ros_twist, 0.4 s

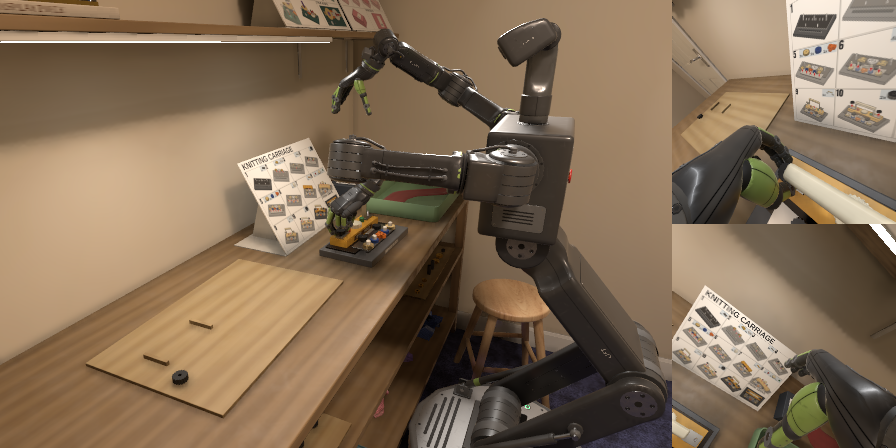R 563 -180 384, 0 0 -100, 100 0 0, 96, tips 15 -12 123, 21 106 124, 4 106 125, -13 107 122, -28 104 102. L 492 50 78, 15 -13 -98, -63 -78 0, 19, tips 15 -30 124, 24 -63 125, 6 -65 124, -10 -40 63, -21 -39 56. Base. Camera -41 1133 574, 42 -83 -37, -89 -45 -1

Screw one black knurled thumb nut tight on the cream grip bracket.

right_twist: {linear: {x: 0.000, y: 0.001, z: 0.000}, angular: {x: 0.00, y: 0.00, z: 0.00}}
right_gripper: {position: 0.096}
right_thumb: {thumb_x: 0.000, thumb_y: 0.000, thumb_z: 0.000}
right_index: {index_x: 0.000, index_y: 0.000, index_z: 0.000}
right_middle: {middle_x: 0.000, middle_y: 0.000, middle_z: 0.000}
right_ring: {ring_x: 0.000, ring_y: 0.000, ring_z: 0.000}
right_little: {little_x: 0.000, little_y: 0.000, little_z: 0.000}
left_twist: {linear: {x: -0.001, y: 0.001, z: 0.001}, angular: {x: -0.03, y: 0.01, z: -1.76}}
left_gripper: {position: 0.004}
left_thumb: {thumb_x: -0.002, thumb_y: 0.007, thumb_z: 0.002}
left_index: {index_x: 0.003, index_y: -0.002, index_z: 0.001}
left_middle: {middle_x: -0.002, middle_y: -0.002, middle_z: 0.004}
left_ring: {ring_x: 0.000, ring_y: 0.000, ring_z: -0.009}
left_little: {little_x: -0.002, little_y: -0.002, little_z: -0.008}
cmd_vel: {linear: {x: 0.000, y: 0.000}, angular: {z: 0.000}}
